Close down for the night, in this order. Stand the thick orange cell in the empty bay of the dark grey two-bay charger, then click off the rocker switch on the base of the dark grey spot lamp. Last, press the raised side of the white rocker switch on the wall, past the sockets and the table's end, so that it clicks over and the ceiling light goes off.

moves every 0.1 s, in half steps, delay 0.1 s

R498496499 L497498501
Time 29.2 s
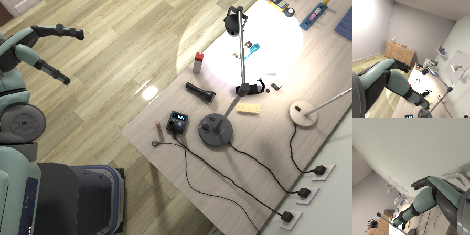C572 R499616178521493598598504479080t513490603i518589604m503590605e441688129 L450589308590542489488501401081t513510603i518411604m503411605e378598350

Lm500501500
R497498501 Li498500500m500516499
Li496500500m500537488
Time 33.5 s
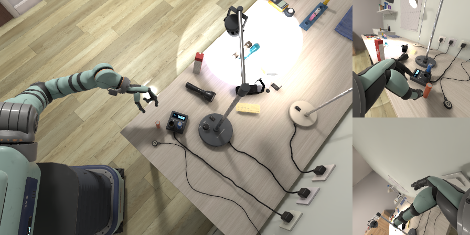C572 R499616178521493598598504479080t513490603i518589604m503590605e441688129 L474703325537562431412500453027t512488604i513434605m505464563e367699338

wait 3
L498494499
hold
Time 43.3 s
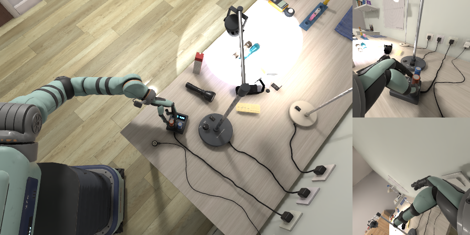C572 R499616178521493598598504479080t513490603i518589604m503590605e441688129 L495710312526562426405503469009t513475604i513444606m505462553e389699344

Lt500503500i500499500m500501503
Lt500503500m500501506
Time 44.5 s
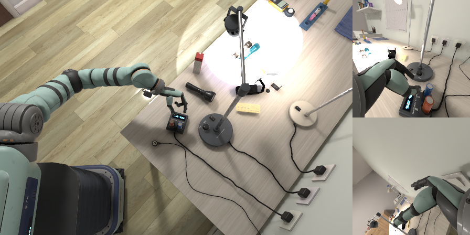C572 R499616178521493598598504479080t513490603i518589604m503590605e441688129 L506703321526565429406502467014t513479604i512442606m506464562e401693349

L594516517509492503500e590480486
L581516511510492502500e579474488
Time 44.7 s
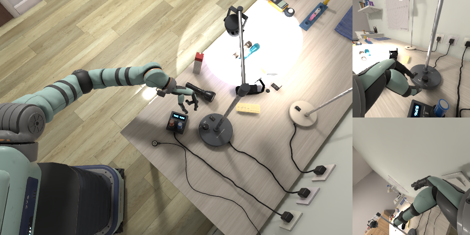C572 R499616178521493598598504479080t513490603i518589604m503590605e441688129 L517705323527567431406502465014t513479604i512442606m506464562e411692347

L568514506508492501500
L548508503506494502500
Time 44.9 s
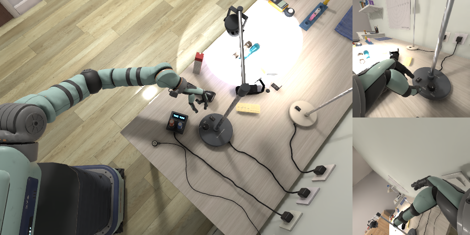C572 R499616178521493598598504479080t513490603i518589604m503590605e441688129 L527707325528570434407502463014t513479604i512442606m506464562e419689346

L528506500504496501500
L511502498
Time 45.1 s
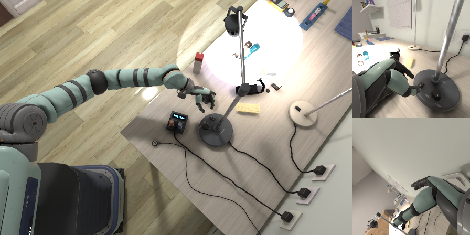C572 R499616178521493598598504479080t513490603i518589604m503590605e441688129 L533709325529572436408502461014t513479604i512442606m506464562e426687344

hold
hold
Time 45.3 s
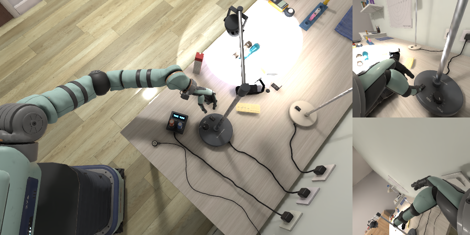C572 R499616178521493598598504479080t513490603i518589604m503590605e441688129 L534709325529572437408502460014t513479604i512442606m506464562e426687344

L498496499
Lt510496500i500494500m500500503
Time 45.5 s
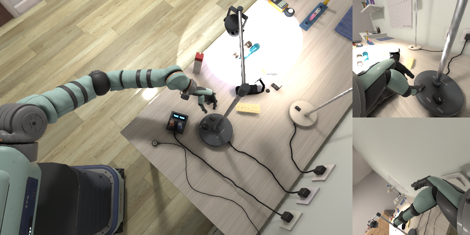C572 R499616178521493598598504479080t513490603i518589604m503590605e441688129 L534709325529572437408502460014t513479604i512442606m506464562e426687344

Lt531482495i500474498m499493524
Lt541465483i503454488m496459542
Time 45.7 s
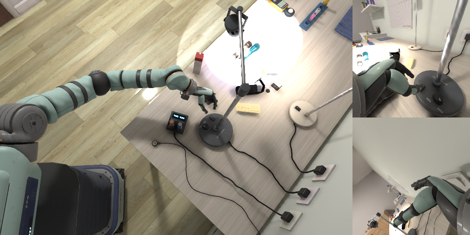C572 R499616178521493598598504479080t513490603i518589604m503590605e441688129 L534709325529572437408502460013t519477605i512438606m505464565e426687344

Lt532453469i507452481m498421527
Lt505450463i506468482m499421501
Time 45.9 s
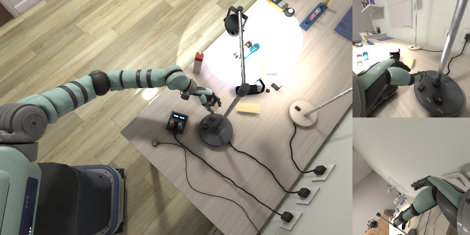C572 R499616178521493598598504479080t513490603i518589604m503590605e441688129 L534709325529572437408502460024t556448590i515398597m503425606e426687344

Lt493465472i507485489m501450484
Lt491483486m501483489
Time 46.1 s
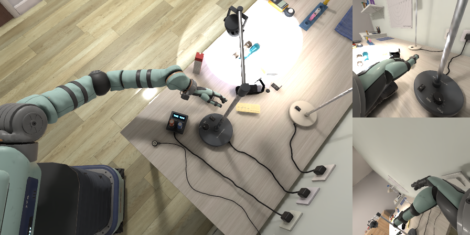C572 R499616178521493598598504479080t513490603i518589604m503590605e441688129 L534709325529572437408502460026t557424570i519386588m503385597e426687344

Lt494497499i500505505m501500500
Lt497510508i493530519m499528513
